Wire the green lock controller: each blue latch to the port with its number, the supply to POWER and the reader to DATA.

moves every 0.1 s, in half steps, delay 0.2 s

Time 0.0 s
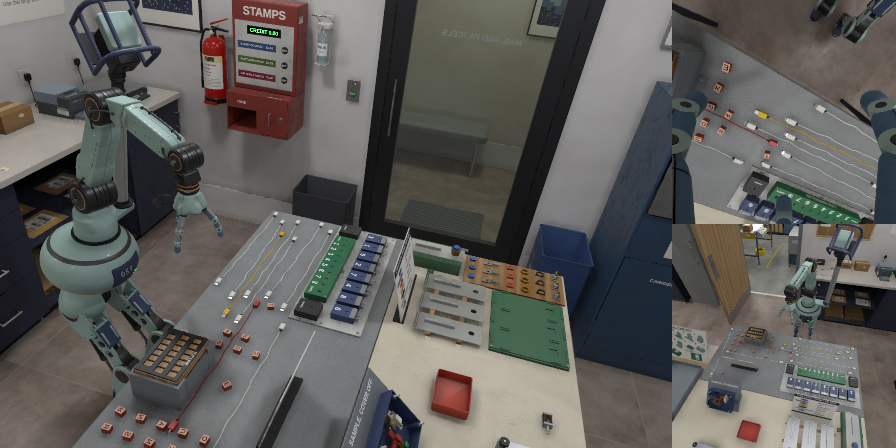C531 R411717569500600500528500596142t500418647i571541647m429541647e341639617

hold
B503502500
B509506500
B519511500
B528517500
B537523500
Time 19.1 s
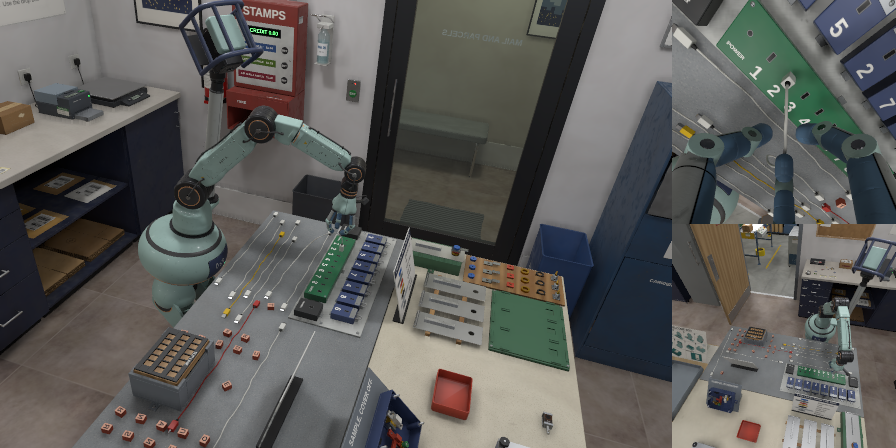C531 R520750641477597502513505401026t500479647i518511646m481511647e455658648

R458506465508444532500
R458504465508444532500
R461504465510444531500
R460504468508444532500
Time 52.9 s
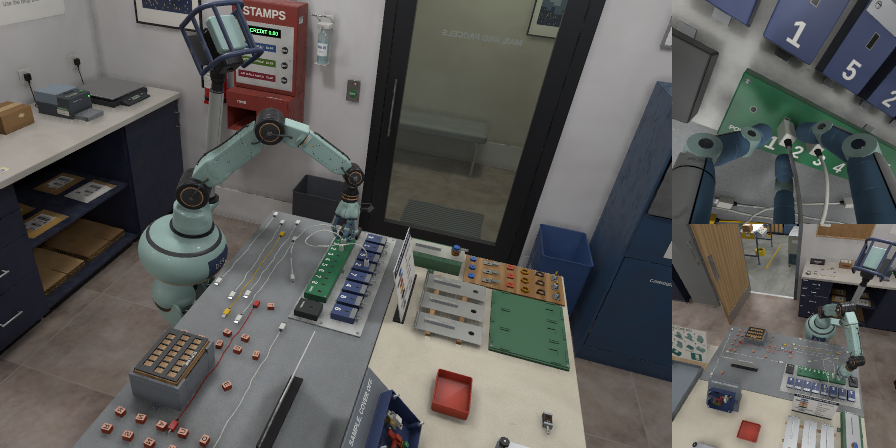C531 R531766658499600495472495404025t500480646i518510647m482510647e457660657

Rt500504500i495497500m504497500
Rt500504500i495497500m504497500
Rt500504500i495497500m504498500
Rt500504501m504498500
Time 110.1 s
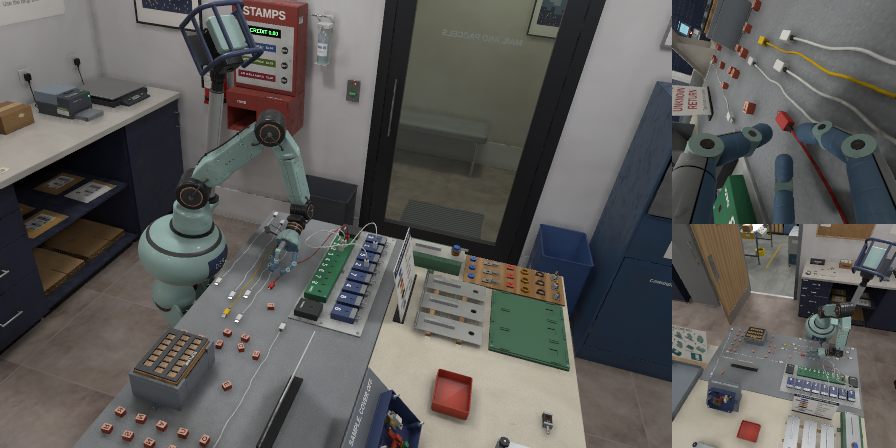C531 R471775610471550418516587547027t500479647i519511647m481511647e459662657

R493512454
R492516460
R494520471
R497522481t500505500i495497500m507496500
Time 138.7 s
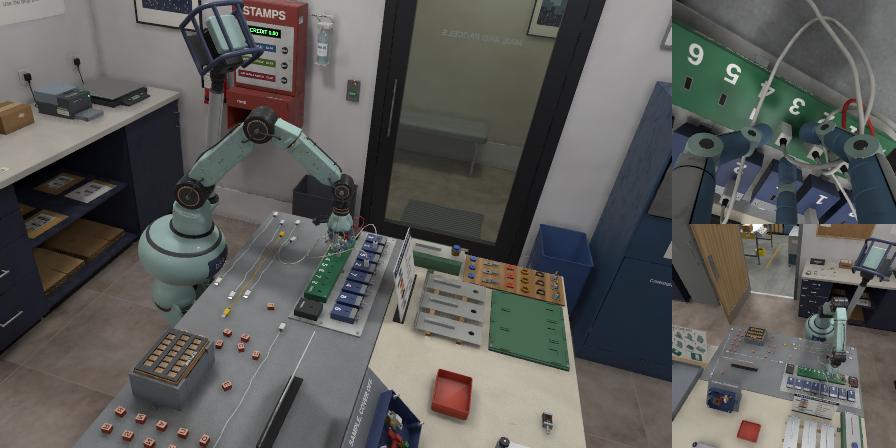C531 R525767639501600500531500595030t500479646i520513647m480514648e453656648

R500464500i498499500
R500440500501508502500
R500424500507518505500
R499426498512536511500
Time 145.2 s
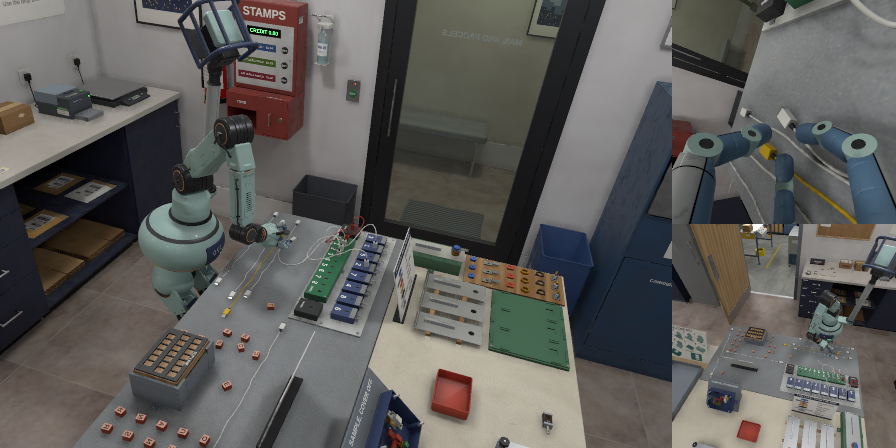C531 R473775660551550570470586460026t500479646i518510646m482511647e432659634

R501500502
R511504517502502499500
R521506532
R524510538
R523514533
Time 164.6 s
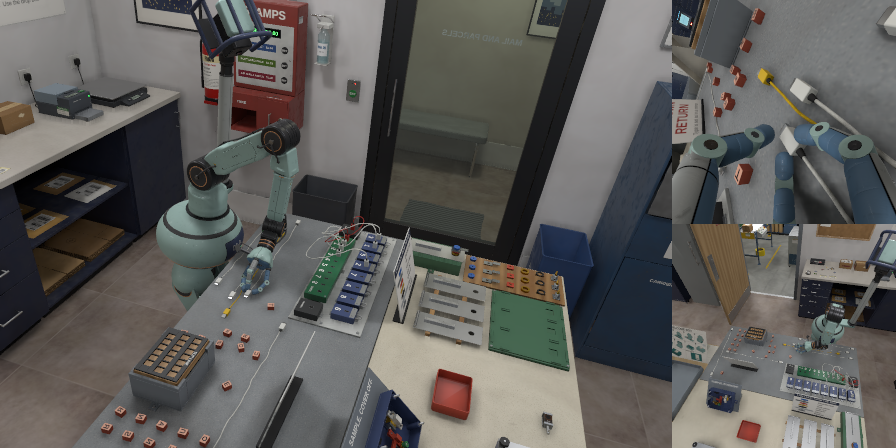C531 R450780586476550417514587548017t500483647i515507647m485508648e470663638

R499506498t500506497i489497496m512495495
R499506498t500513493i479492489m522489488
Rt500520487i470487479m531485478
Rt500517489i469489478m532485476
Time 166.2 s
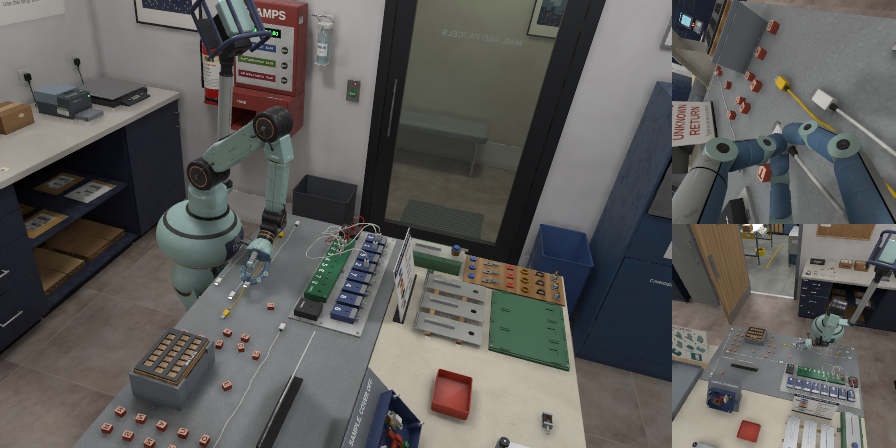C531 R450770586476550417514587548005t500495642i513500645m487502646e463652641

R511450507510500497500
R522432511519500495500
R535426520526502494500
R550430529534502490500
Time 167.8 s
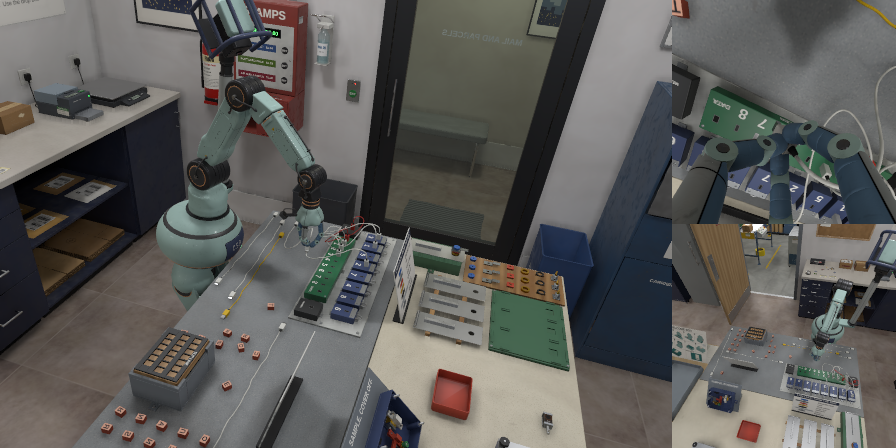C531 R502748617503600508532492594005t500495642i513500645m487502646e443635648

R577534545541502487500
R561556535535502489500
R535568520523502494500
R512568508513502497500
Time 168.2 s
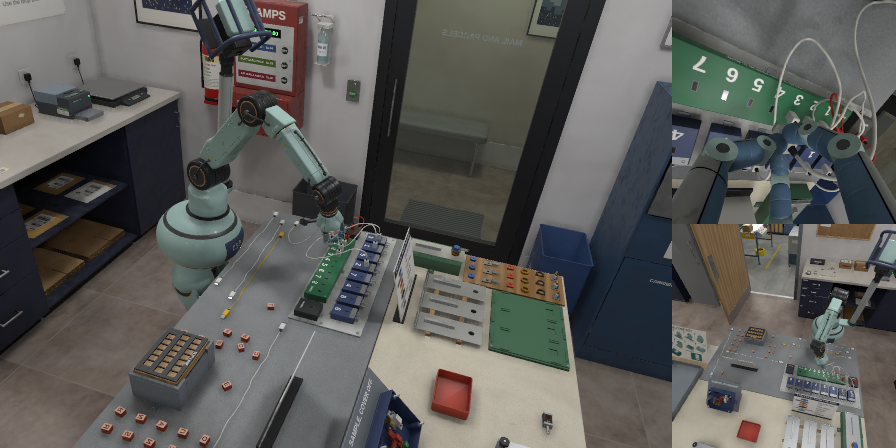C531 R521752628513592538531460586005t500495642i513500645m487502646e455645641

R497554503
R496534501
R497516500
hold
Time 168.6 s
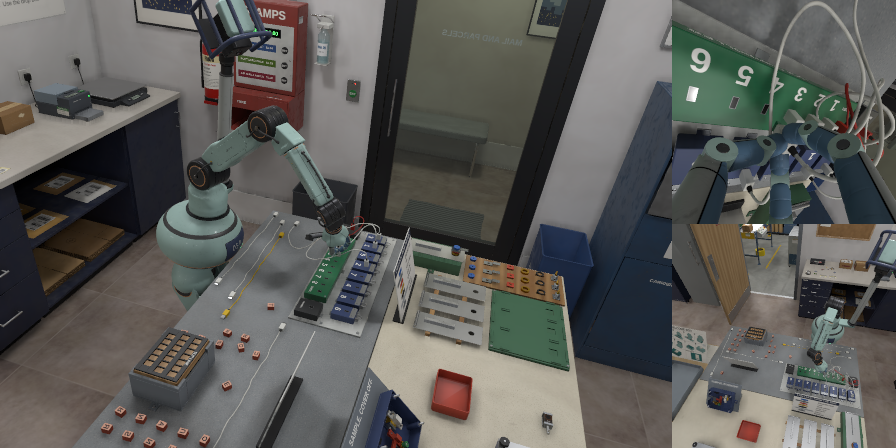C531 R524764630516588545530452582005t500495642i513500645m487502646e460652637

R500502500
hold
R498500501
R493500504
R488500505
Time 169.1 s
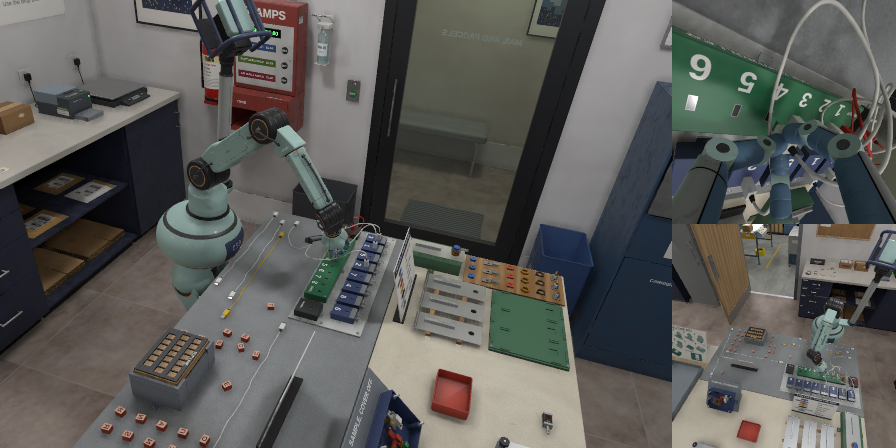C531 R524765630516588546530452582005t500495642i513500645m487502646e460652637

R485500504501500502500
R484502506
R490508503
R497514503
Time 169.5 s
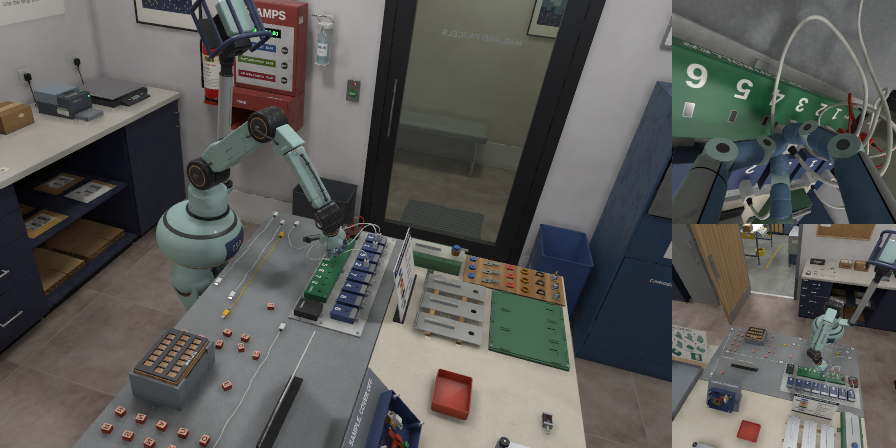C531 R521765631515588546531452582005t500495642i513500645m487502646e459651637

R500516500
R502510499
R505504496
R510502494
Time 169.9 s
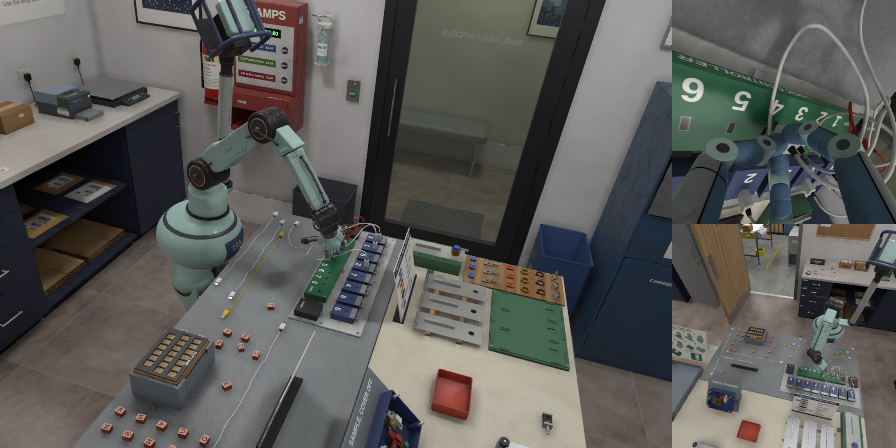C531 R521768631515587546531452582005t500495642i513500645m487502646e460652636

R517500489
R518500487
hold
R500500500
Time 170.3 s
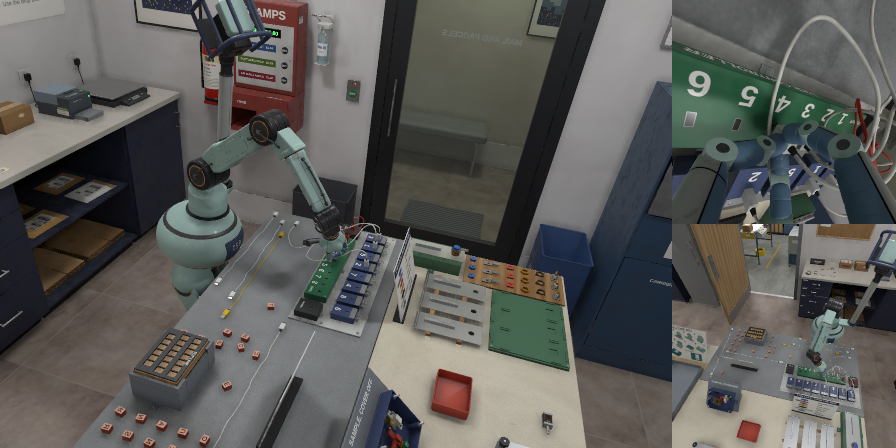C531 R523768629515587546531452582005t500495642i513500645m487502646e462654635

R497500503
R497502503
R498504501
R500508500
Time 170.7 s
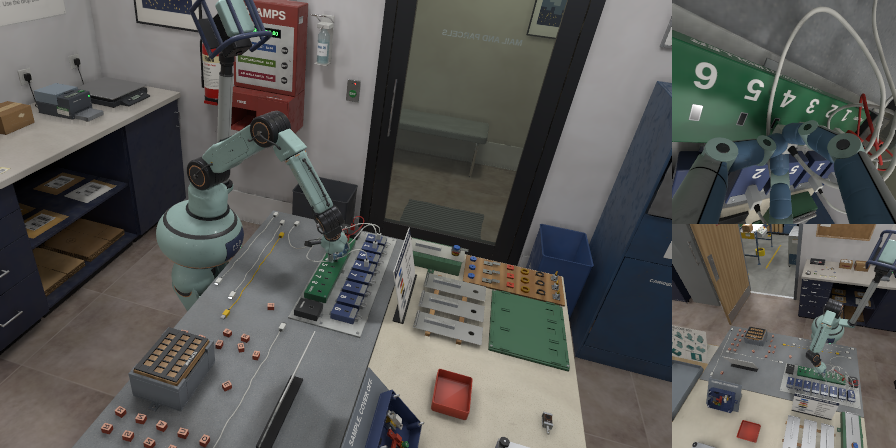C531 R523769629515587546531452582005t500495642i513500645m487502646e462654635

R500510500504502499500
R499510498506502498500
R500512500506500498500
R498514501
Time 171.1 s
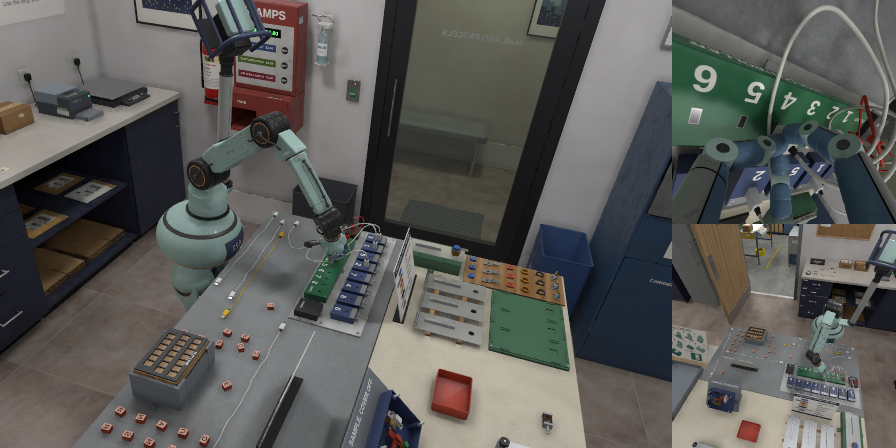C531 R523769629516587547531450581004t500495642i513500645m487503646e462655634

R500516503503500500500
R501516504
hold
R501514504
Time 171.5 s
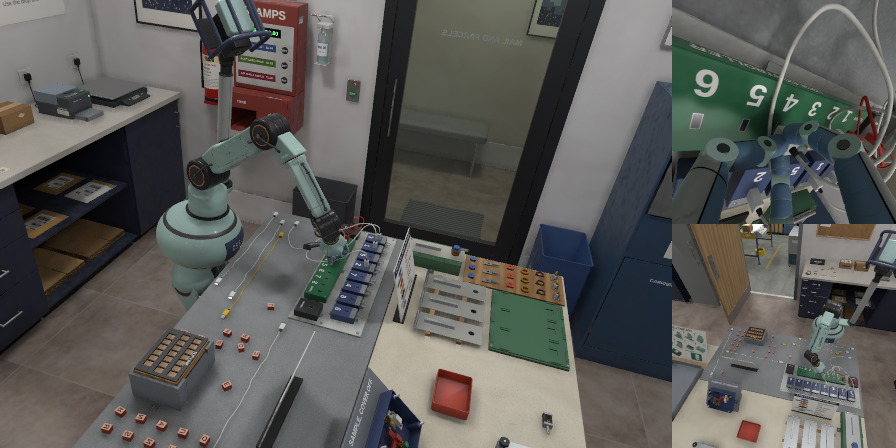C531 R523770628517585550530448580004t500496641i513501645m488503646e462656633

hold
hold
R500506503t500510494i471490481m530487479
R497498503500500500500t500509494i473489482m528487480
R497498500t500504497i481493488m521492486
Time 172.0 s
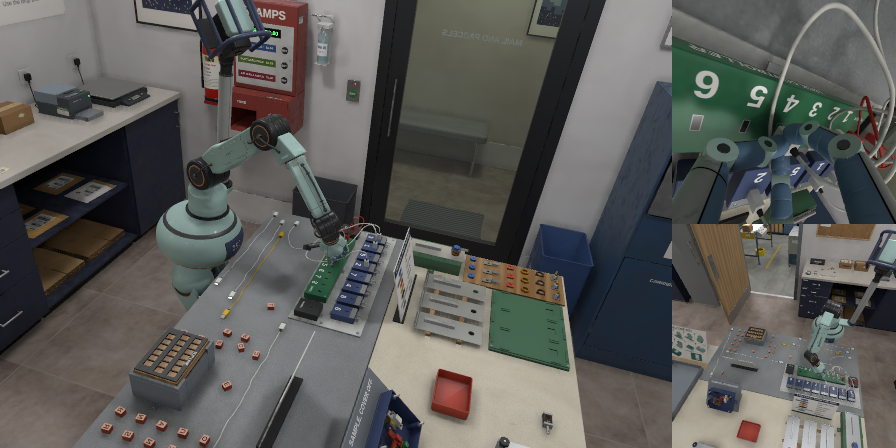C531 R523770628517585550530448580004t500496641i513500645m487503646e462656633

R497500500t500492502i494504497m506500496
Rt500485505i504511501m495507500
Rt500484505i506512502m494508501
Ri507509501m494508500
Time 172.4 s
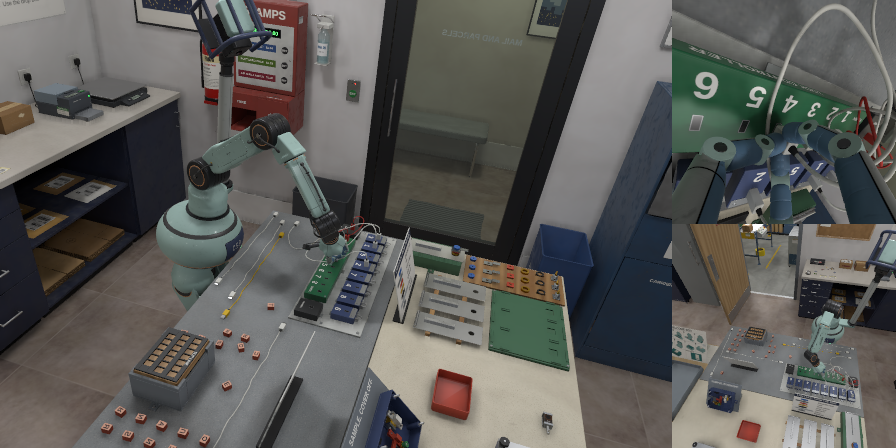C531 R523770628517585550530448580011t500489644i514502645m486505646e462656633

Rt500496501i504505501
Ri501501500m499501500
R501498502497500503500i499500500
R501492504481500508500
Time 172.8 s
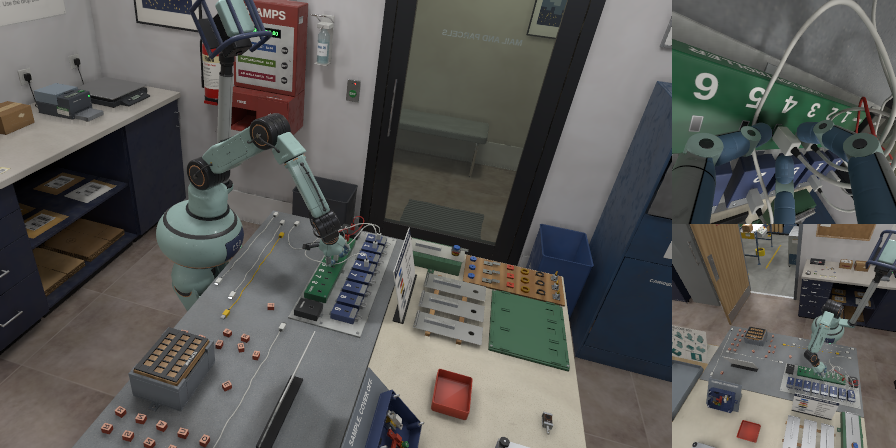C531 R523770628517585550530448580029t500478647i520511647m480512646e462656633

R501486507463500512500m501499500
R502484509455500514500
R502484509453500516500
R504484507453498516500
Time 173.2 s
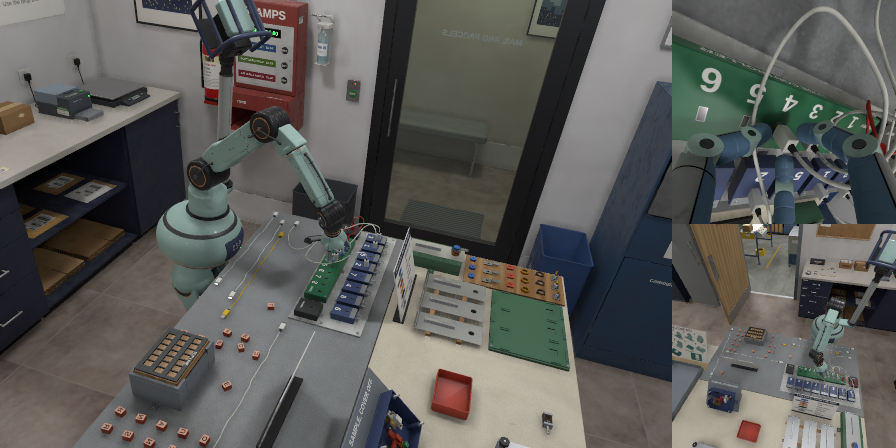C531 R523768629510595529534469589027t500478647i519511647m481511646e461650642

R504484507456498513500t500506500i496498500m504498500
R502490506472500507500
Rt500506500i496497500m504498500
Rt500506500i496497500m504497500
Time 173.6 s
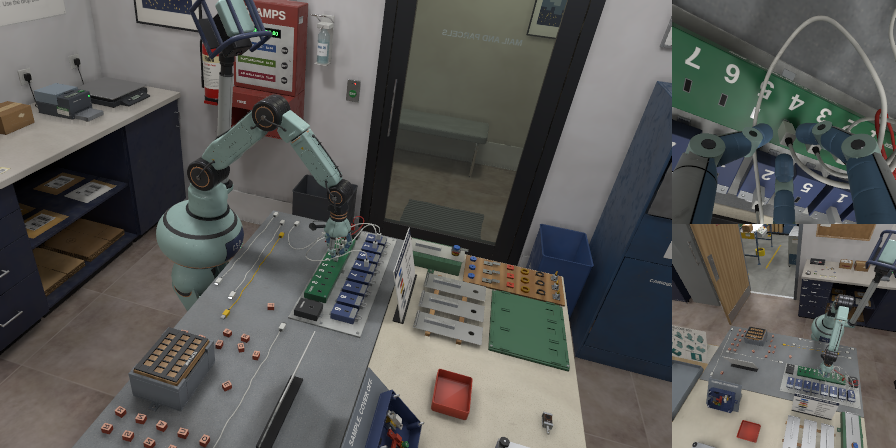C531 R523765630501600501534499594021t500483647i516510647m484510646e460646652

Rt500506500i496497500m504497500
Ri495498500m504497500
R501500502498500501500i495498500m504498500
R500500500t500505497i494497497m505497497
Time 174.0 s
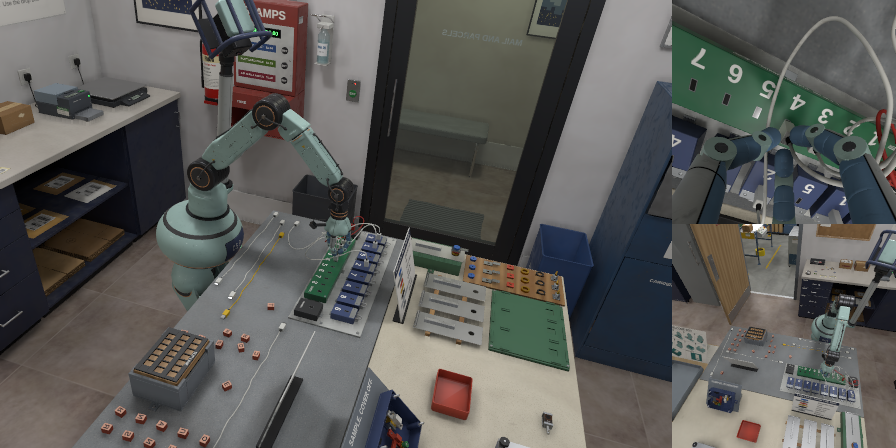C531 R523765630501600500535500594009t500489647i512507647m488507647e460646652

R500502500t500500499i498499500m502499500
R500508500t500499500
R500512500i500500501m501500501
R500516500
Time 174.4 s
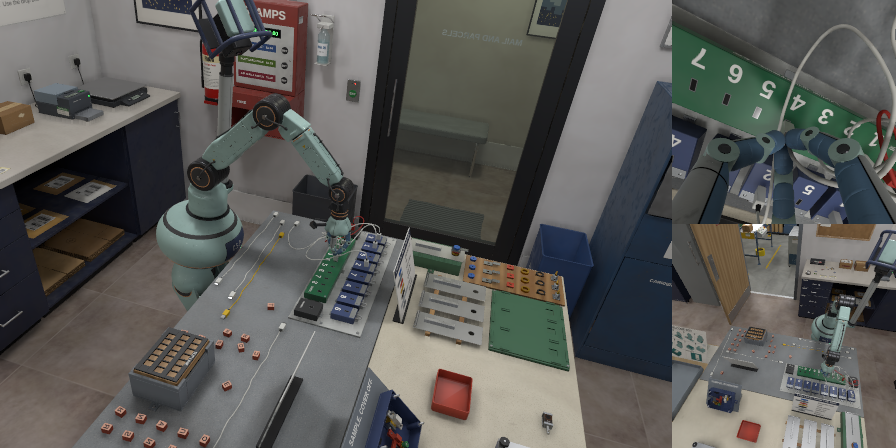C531 R523765630500600500535500594004t500491646i509505646m490505646e461646652

R500520500
R500526500
R500528500i499502501m500503502
R500528500501500502500i499503501
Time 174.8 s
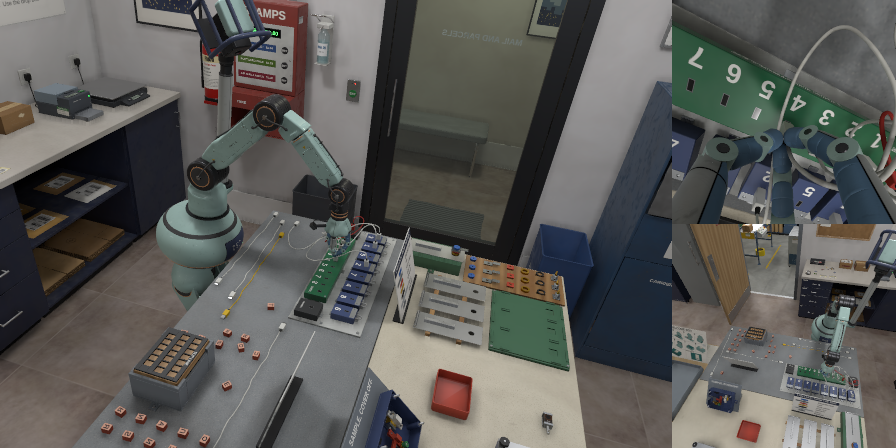C531 R523767630501600500535500594003t500490646i509503646m492503645e462647652

R497526500m500504502
Ri500505502m500505503
Rm500506503
Ri500506503
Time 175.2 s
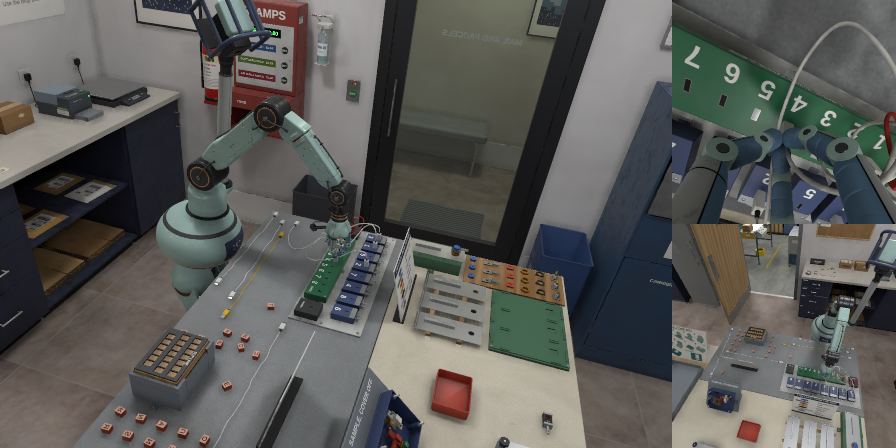C531 R523767630501600500535500594003t500490646i509503645m491502645e462647651

Rm500507503
R498524501i500507503
R498512501m501508503
R496498501500500500500t500493500i506511504m494512504
R497498503t500489500i512514503m489515503
R500500503i513510501m489514501
Ri506500498m492504499
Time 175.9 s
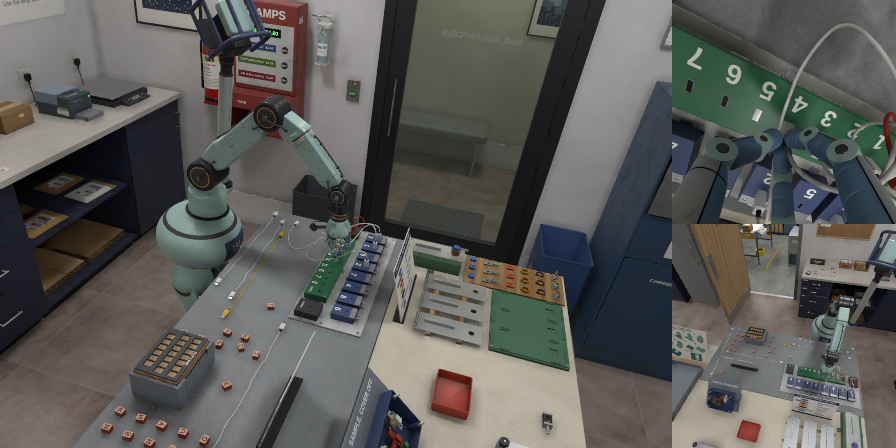C531 R523767629501600500535499594012t500486646i511510648m489509648e461647652

Ri501496498m498496498
Rm501493498
R499498498m502495499
R498484501
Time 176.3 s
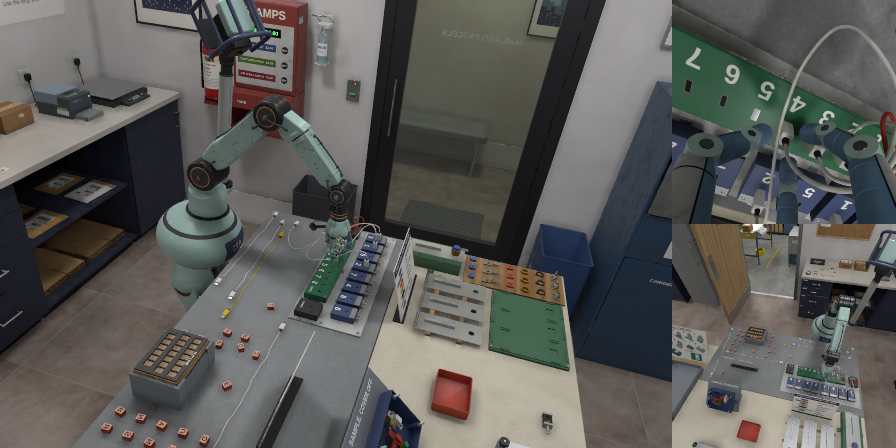C531 R523767630501600500535499594030t500479646i519512647m480514647e461647652

R500464500i500499500
R500434500501508504500
R497412503503518510500
R492408512507532518500
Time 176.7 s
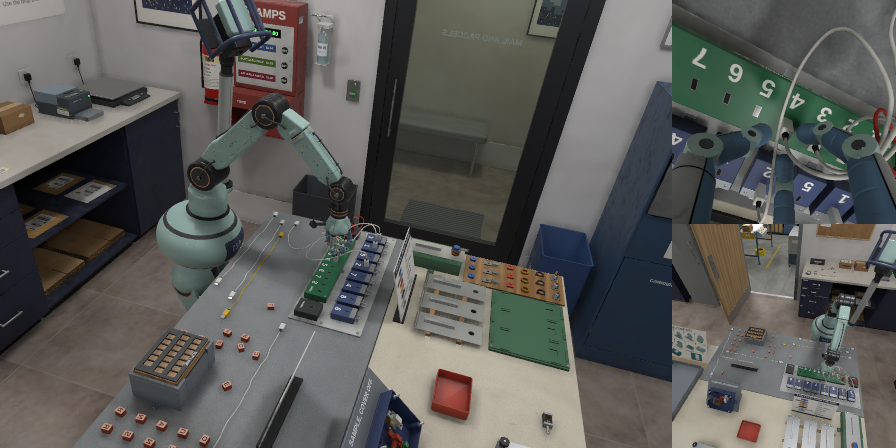C531 R523761630501600500535500594027t500479646i519511647m482511647e458643653

R484422521509548526500
R473460536510554531500
R463492549511556532500
R457504554511556532500
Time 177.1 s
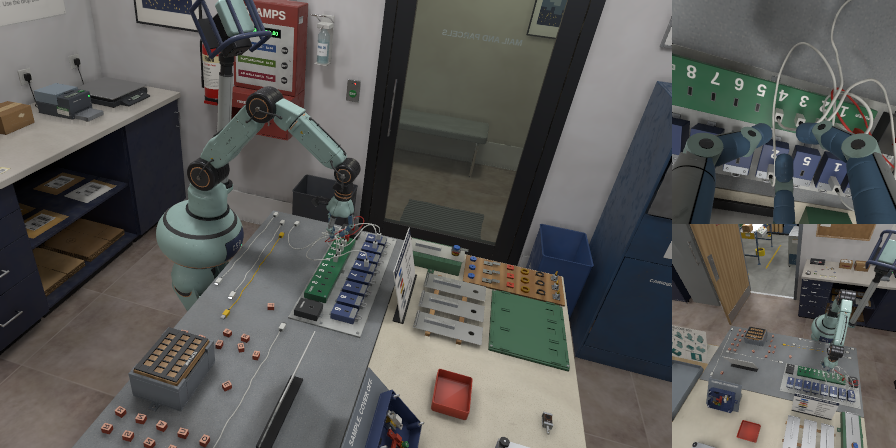C531 R520743633487599507560502580027t500479646i519511647m482511647e455641654

R457504551511556532500
R459504547511556532500
R462504545511556532500
R463504544511556532500
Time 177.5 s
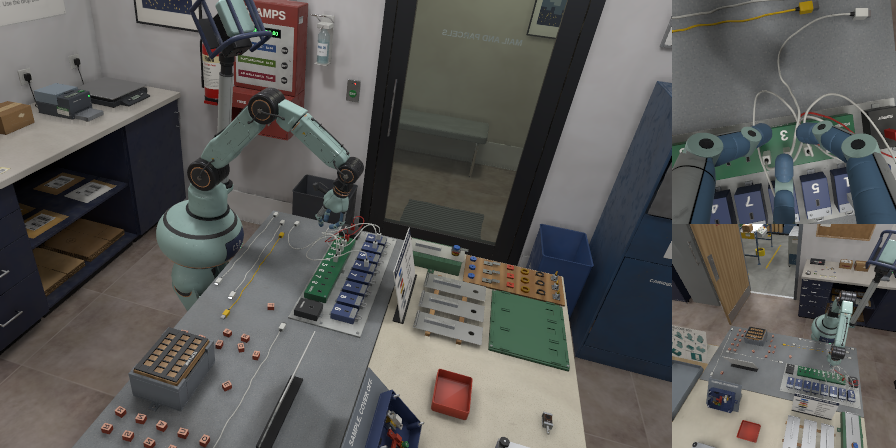C531 R510743645471593524586514549027t500479646i519511647m482511647e457643654

R465502542513556531500
R464502541513556531500
R462502539510556531500
R464502541510554531500
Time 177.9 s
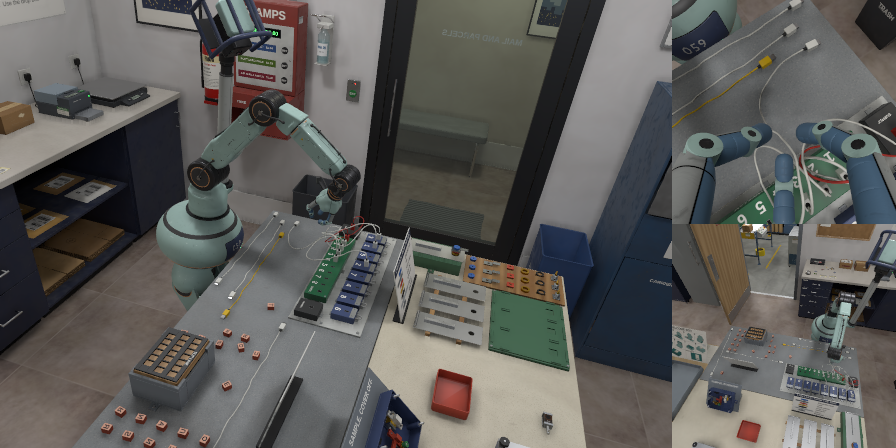C531 R502743655465582545593533512027t500479646i519511647m482511647e457643652

R462502542512554529500
R462502542510554531500
R461502540510556531500
R461506543510556531500
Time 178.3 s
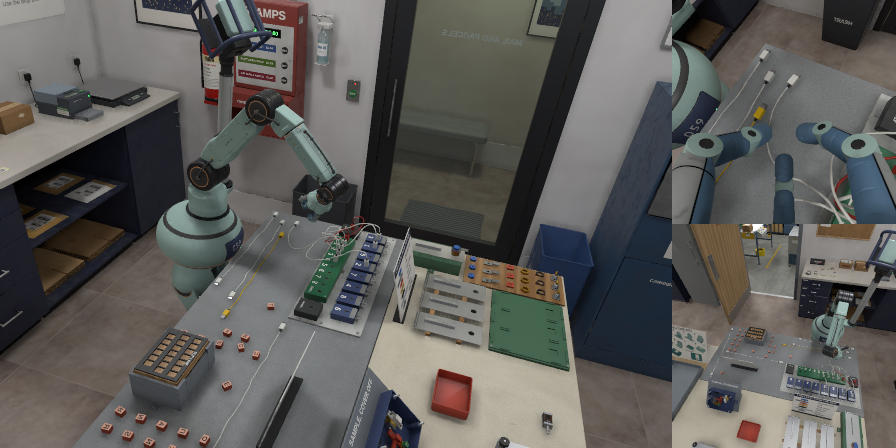C531 R494743665470570565581554479027t500479646i519511647m482511647e454641650

R461512543512554529500
R461522543512556529500
R461532540510556531500
R464546535510556531500
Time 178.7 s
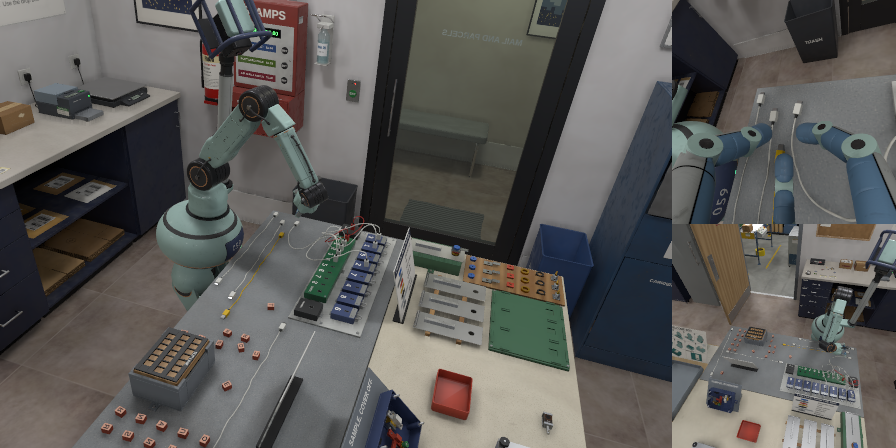C531 R486745675486559580552573455027t500479646i519511647m482511647e449638649

R472560531510554531500
R476572528510554531500
R482578525507550528500
R488578523507538520500
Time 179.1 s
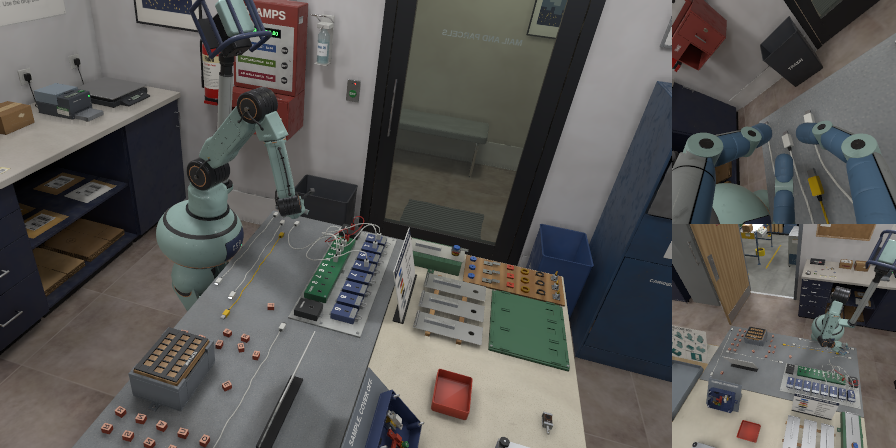C531 R480756683508551585512584448027t500479646i519511647m482511647e453643644

R494572521503524513500
R499552514499510506500
R501532510
R501516504500500500500
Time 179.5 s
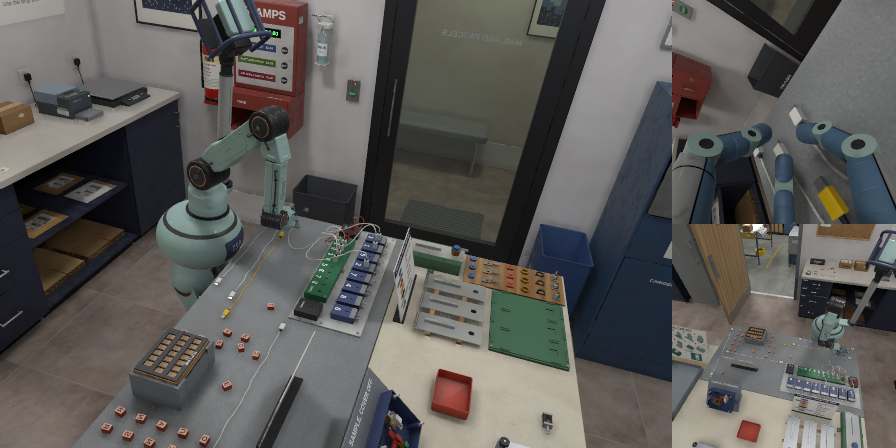C531 R478772687522550584487587452027t500479646i519511647m482511647e463655638

hold
hold
hold
R507502520500502500500
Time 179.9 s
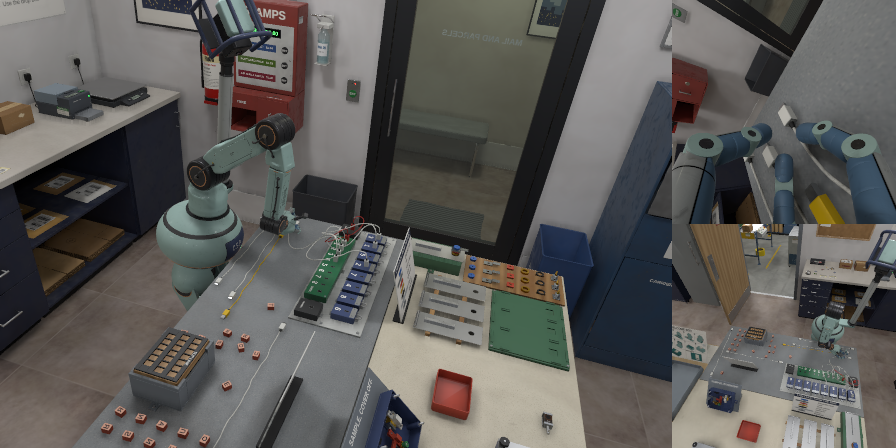C531 R478775688523550584487587452027t500479646i519511647m482511647e465657637

R512506539500504500500
R513510547500504500500
R510514541500504500500
R507518528
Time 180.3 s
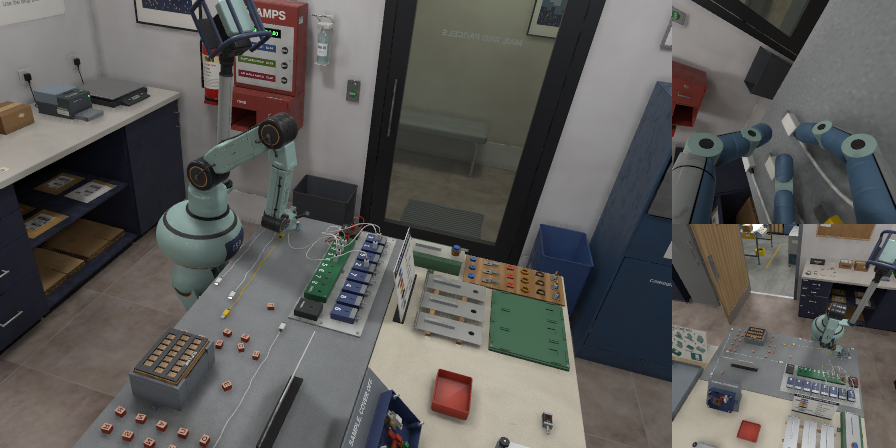C531 R480776695524550583486587452027t500479646i519511647m482511647e469658643

R505520519t500506500i495497500m505497500
R503518510t500510500m509495500
R501516504t500505500i495497500m504497500
R501510502t500505500m501500500
